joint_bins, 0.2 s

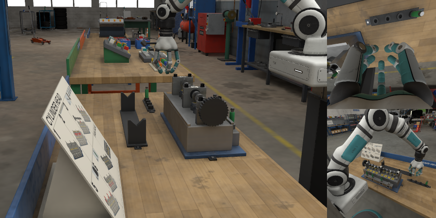R joints 39 39 88 0 53 114, 528 -374 180, 0 1 -100, -89 -45 0, 34, tips 0 -25 147, 24 -8 147, 15 20 147, -15 20 146, -24 -8 147. Torso joints 733. Base. Camera 825 1316 466, -16 -95 -26, -99 17 1

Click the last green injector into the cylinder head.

134 154 89 127 141 123 55 128 128 128 128 128 128 128 128 128 128 128 128 128 128 128 128 128 128 128
